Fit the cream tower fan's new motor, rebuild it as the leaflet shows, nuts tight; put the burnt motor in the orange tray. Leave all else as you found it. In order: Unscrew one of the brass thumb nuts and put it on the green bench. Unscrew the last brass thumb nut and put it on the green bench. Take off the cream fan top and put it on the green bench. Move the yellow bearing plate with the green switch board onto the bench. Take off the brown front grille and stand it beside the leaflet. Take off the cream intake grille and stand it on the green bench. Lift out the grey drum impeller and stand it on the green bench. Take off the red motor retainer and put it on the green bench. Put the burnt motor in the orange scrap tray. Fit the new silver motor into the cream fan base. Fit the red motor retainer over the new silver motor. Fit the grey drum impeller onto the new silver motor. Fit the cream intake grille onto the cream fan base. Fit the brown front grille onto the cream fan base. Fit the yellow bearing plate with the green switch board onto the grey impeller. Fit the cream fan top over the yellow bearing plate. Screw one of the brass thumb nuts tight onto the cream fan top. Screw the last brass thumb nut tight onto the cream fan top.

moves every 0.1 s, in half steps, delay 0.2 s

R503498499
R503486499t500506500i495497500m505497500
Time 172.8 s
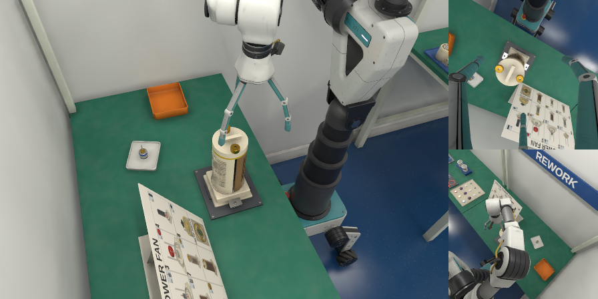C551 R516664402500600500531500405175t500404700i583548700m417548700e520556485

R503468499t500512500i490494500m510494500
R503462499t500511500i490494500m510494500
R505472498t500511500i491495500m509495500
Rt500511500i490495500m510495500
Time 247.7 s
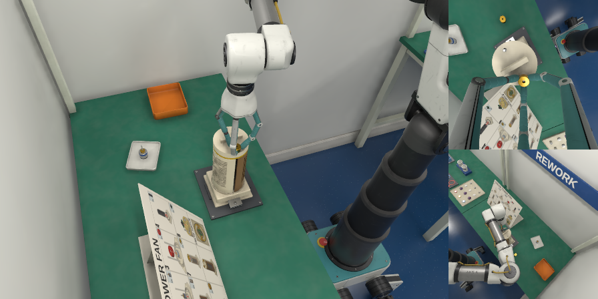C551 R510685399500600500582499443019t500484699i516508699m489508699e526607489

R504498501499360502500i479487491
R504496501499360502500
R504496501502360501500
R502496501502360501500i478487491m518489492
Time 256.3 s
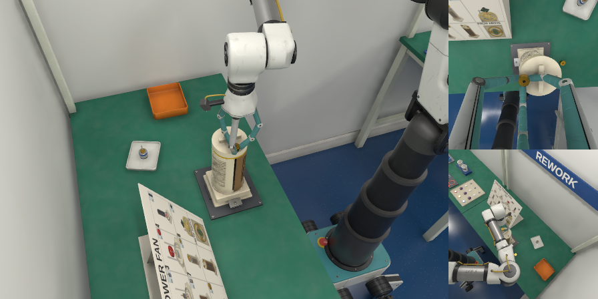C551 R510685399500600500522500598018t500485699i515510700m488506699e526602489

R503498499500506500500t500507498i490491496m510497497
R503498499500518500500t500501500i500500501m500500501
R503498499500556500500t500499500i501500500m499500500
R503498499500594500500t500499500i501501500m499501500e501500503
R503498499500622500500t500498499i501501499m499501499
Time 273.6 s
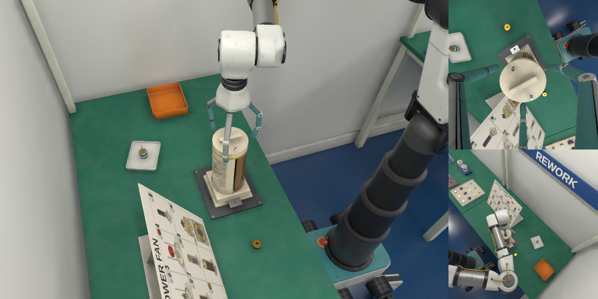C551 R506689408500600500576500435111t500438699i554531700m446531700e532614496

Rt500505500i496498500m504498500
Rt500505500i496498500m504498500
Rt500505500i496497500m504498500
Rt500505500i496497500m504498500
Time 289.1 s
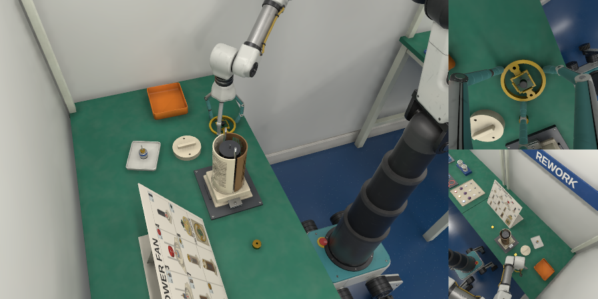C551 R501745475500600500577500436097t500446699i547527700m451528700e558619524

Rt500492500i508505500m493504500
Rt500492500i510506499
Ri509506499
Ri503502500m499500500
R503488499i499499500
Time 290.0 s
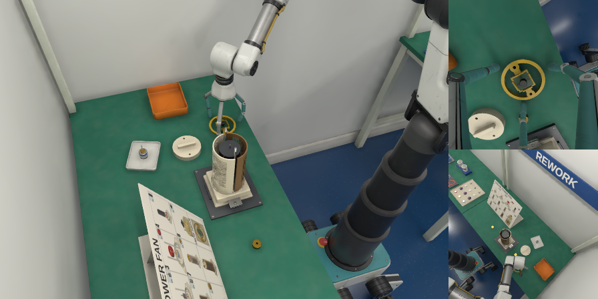C551 R502743474500600500577500436114t500437699i556532699m445532700e558618525

R522404444500560500500
R527400427500578500500
R533400418500588500500
R535400413500590500500
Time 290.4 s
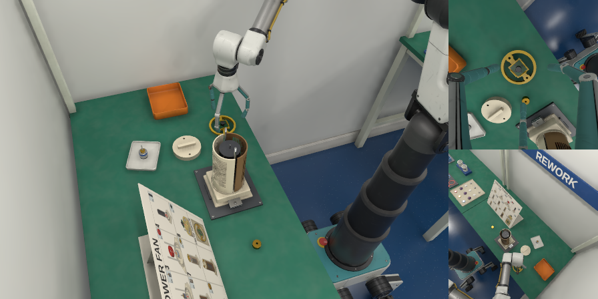C551 R504729468500600500560500420114t500437699i555532699m445532700e560614527

R537400411501592498500
R537400411501592498500e476490485
R537400411501594498500
R539402412501594498500
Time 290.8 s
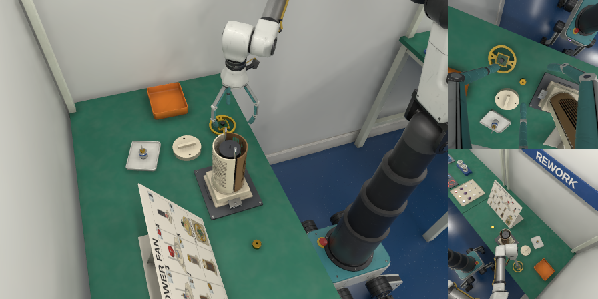C551 R509712454499600500512500401114t500437699i555532699m445532700e559612527

R540404410500594500500
R535408404500594500500
R530416396500596500500
R522430389499596497500
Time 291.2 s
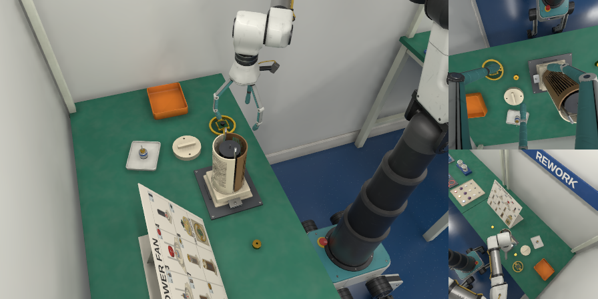C551 R515696439499600500459500409114t500437699i555532699m445532700e553612523

R513446384499592497500e431518417
R505462394500580500500
R502476416500562500500
R501486443500542500500
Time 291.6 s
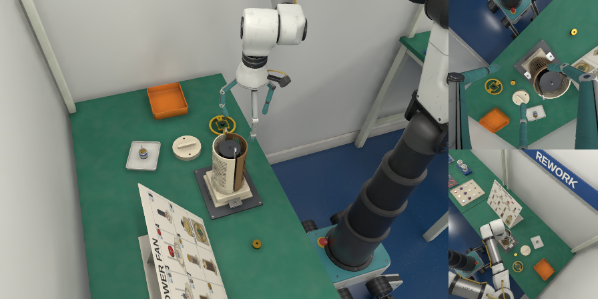C551 R518685421500600500417500444114t500437699i555532699m445532700e542615511

hold
hold
hold
hold
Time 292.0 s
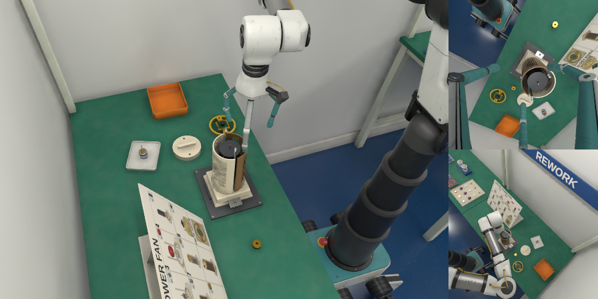C551 R518683412500600501407500465114t500437699i555532699m445532700e535617501

R503500499t500503500i497498500m502499500
R501504498t500509500i492495500m507497499
R501508498t500513500i489494500m510495499
R501512498t500512500i489494500m510494500
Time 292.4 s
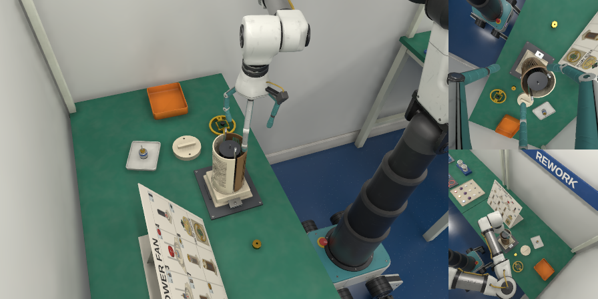C551 R518683412500600500406500465106t500441699i551530699m448530700e535617501

R501516496t500512500i489494500m511493500
R499520496t500512500i490494500m510494500
R499524496t500512500i490494500m510494500
R499526497499500502500t500512500i490494500m510494500
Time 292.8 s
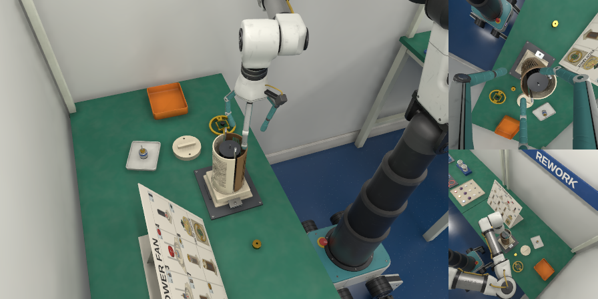C551 R517685412500600500406500465077t500456699i539523699m460523699e536618501

R501526498t500512500i490494500m510494500
R501524498t500512500i490494500m510494500
R501520498t500505500i490494500m510494500
R501516496t500505500i496498500m508495500
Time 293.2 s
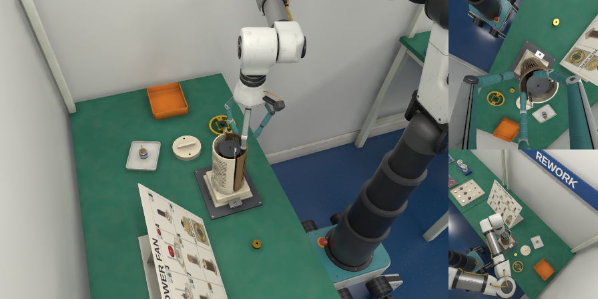C551 R517690411500600500406500465046t500473699i526515699m473516699e536620500

R503514497i496498500m504498500
R503512499t500504499i495497499m504498499
R503512499t500512496i483490494m515492495
R504510499t500503499i497498499m503498499
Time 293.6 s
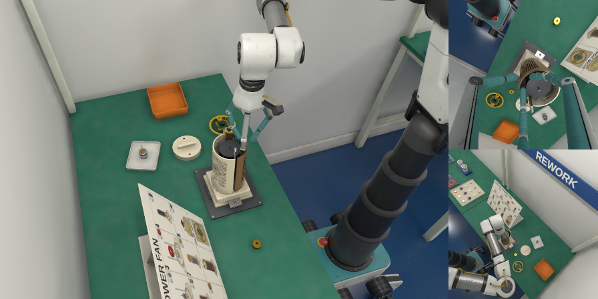C551 R517693411500600500406500465029t500480699i518511699m482510699e537622500

R504508499t500496502i506503502m496502502
R506504500
R506502500
R506500500
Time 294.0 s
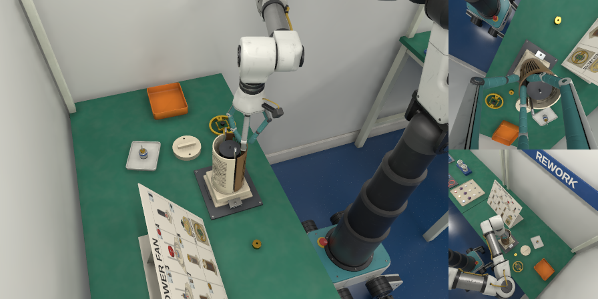C551 R517695411500600500406500465025t500481699i516509699m484509699e537623500

hold
hold
R505498498
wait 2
R503498499
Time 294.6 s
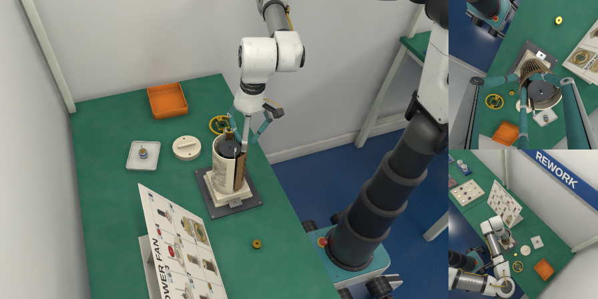C551 R517695412500600500406500465026t500480700i517510699m483509699e537623501

Rt500513499
hold
Rt500512499
Rt500506499
Rt500508499
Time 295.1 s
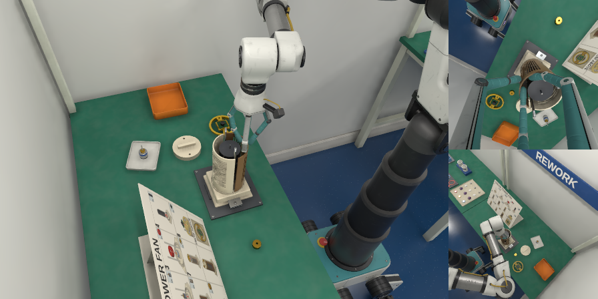C551 R517696412500600500406500465019t500491699i517510699m483510699e537623501

Rt500510498i500499500
Rt500511498
Rt500511497i499497500m501497500
Rt500509496
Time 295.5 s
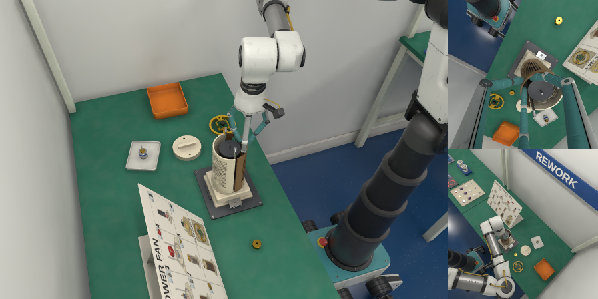C551 R517695412500600500406500465017t500496699i517513700m483512700e537623501

Rt500508494i498495499m502495499
hold
hold
hold
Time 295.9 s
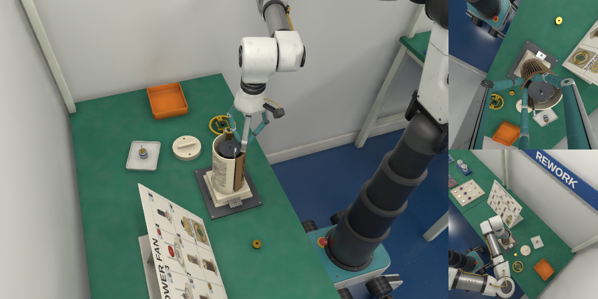C551 R517695412500600500406500465017t500498698i517513700m484513700e537623501

hold
R503486499
R504476499
R514472503
R529478508
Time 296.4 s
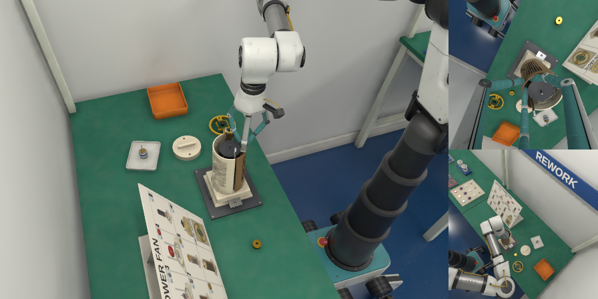C551 R517695412500600500406500465016t500497697i516513699m484513699e537623501

R546484514
R557488518
R555490517
R548492514
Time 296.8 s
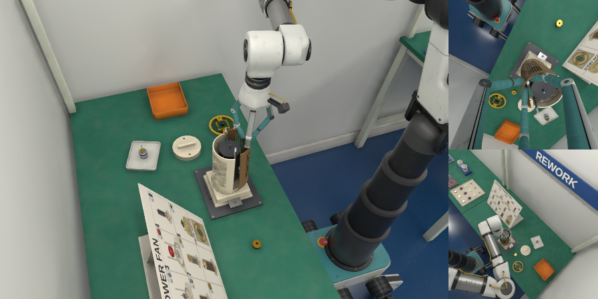C551 R521692413499600500406499465016t500497697i516513699m484513699e538622503

R531494509
R516496503501500498500
hold
hold
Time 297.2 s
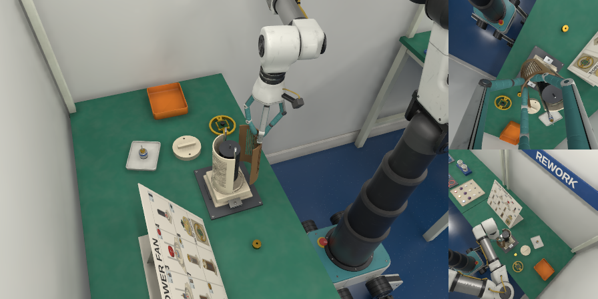C551 R529691416499600500406499465016t500497697i516513699m484513699e541621506

hold
R510494482e493496495
R519490464
R529486434499502502500
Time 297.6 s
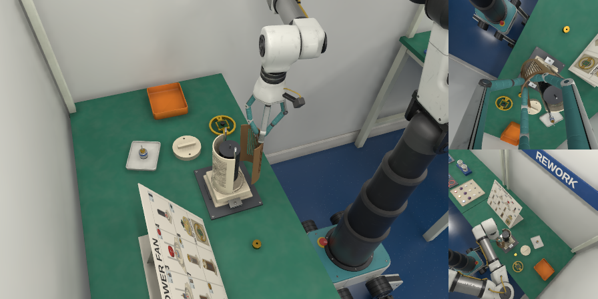C551 R529691416500600500406500465016t500497697i516513699m484513699e541621506

R535484411
R532482390499502504500
R521482385
R498488391
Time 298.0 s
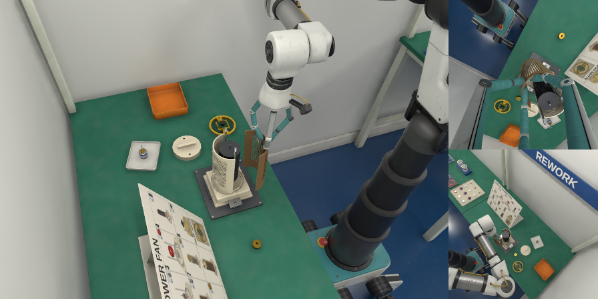C551 R533689407500600500406499465016t500497697i516513699m484513699e536623498

R475498400499500502500
R452512405e475504419
R438524404499500504500
R430534404499502504500
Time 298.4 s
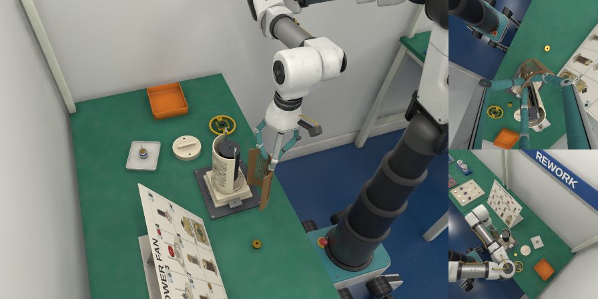C551 R532688387498600500406498466016t500497697i516513699m484513699e527628475

R429540406
R437544414
R445546426497500503500
R465552450
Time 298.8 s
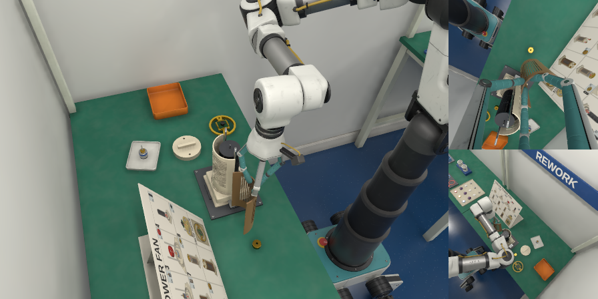C551 R520694371498600500406498467016t500497697i516513699m484513699e525629461

R482554473
R495546490499500504500
R501534498
R503520499
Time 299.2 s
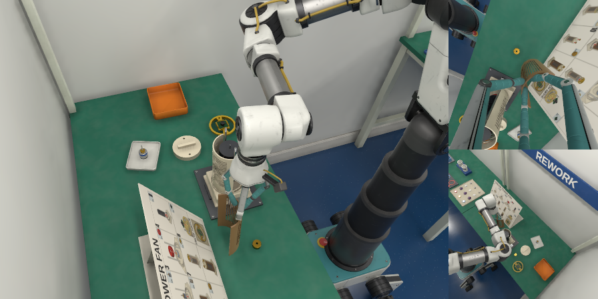C551 R514701363497600499406497467016t500497697i516513699m484513699e526632455

hold
hold
hold
hold
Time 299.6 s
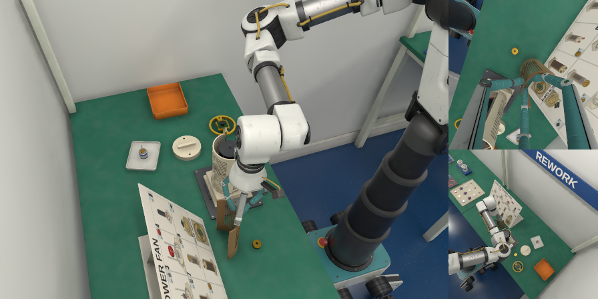C551 R513706363496600499406496467016t500497697i516513699m484513699e527634455

Rt500486502i504502500m496502500
Ri505503500m495503500
Rt500486501i507505500m493505500
Rt500487501i501500500m499500500
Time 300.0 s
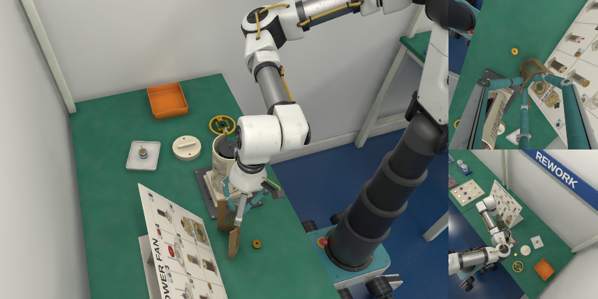C551 R514706363496600499406496467023t500490698i517513699m483513699e527634455

Rt500494501i499497500m501497500
Rt500500501i498496500m502496500
Ri499497500m501497500
Rt500502500
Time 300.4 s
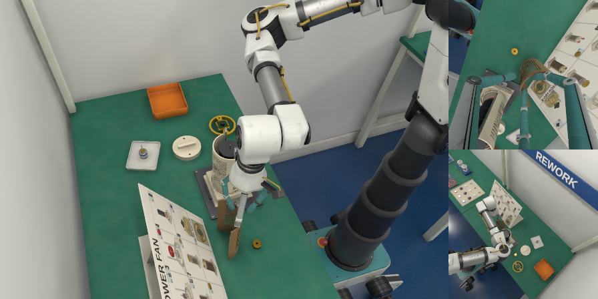C551 R514706363496600499406496467035t500476700i520514699m480514699e527634455

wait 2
R499496497
R495492496
R495476496t500501499
R497462497e489476501
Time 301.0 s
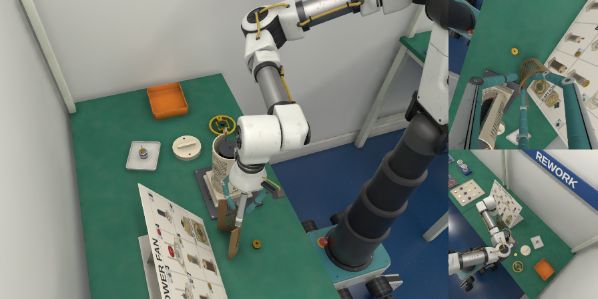C551 R513706363496600499406496467031t500479700i519512699m481512699e527634455

R500448500500494500500t500501500
R498442506502486501500
R495450515502462501500
R490460524502440501500
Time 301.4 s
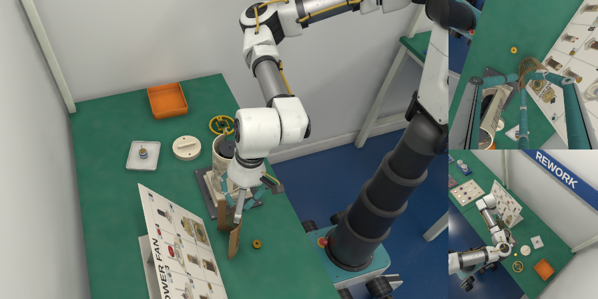C551 R512700363496600498406495465030t500480699i519512699m481512699e525631455

R484468535504414499500
R479470541504396499500
R477470547504386499500
R477472549504382499500
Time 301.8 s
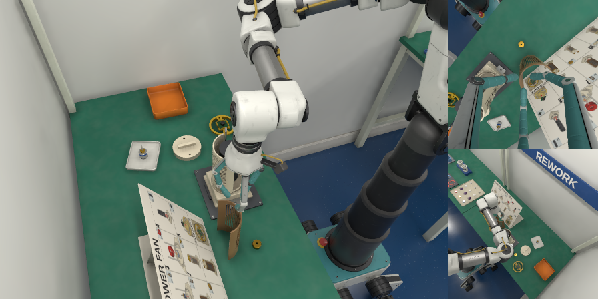C551 R510694367496600498425496434030t500481699i519512699m481512699e523625458

R475472548504382499500e492452546
R474474546504382499500
R472474545504382499500
R471476547504382499500
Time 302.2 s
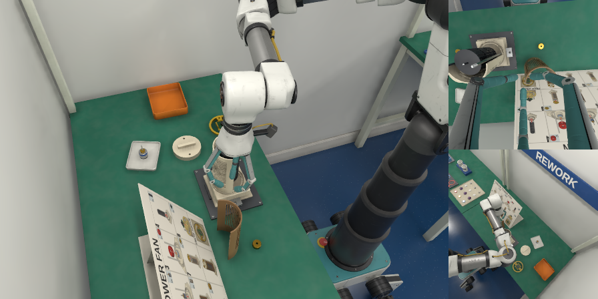C551 R505689376497600498492498400030t500481699i519512699m481511699e522616468

R473476548504380501500
R474478550502380501500
R478482552503380499500e507466547
R481484555503382499500
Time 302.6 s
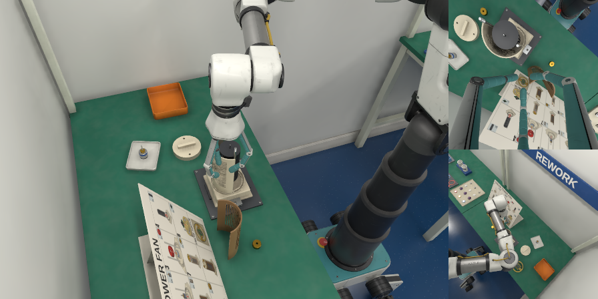C551 R500685383498600499550500413030t500481699i519512699m481511699e522612473

R487488555503382499500
R491490556502382501500
R493492557502384501500
R494492555502392501500
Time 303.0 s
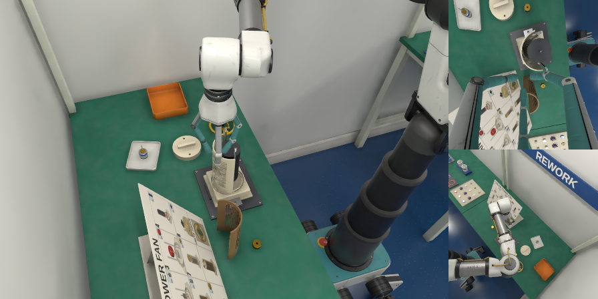C551 R497683394500600499596500473030t500481699i519512699m481511699e524606482

R495494545503412499500
R498496531501436498500
R500498517500462500500
R502498507500482500500
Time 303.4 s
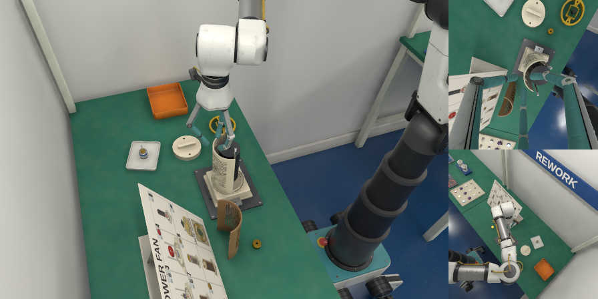C551 R496683402500600500597500523030t500481699i519512699m481511699e526605488

hold
hold
hold
R504516499t500501500i499499500m502499500
